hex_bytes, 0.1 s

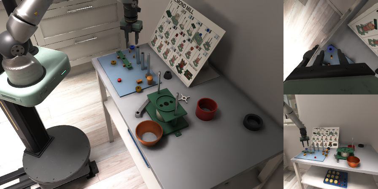R -63 747 1165, 0 100 0, 94 0 -33, 44. Camera 806, -1 71 71, 100 1 0

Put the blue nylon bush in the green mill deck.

7FC7F484080080080098F
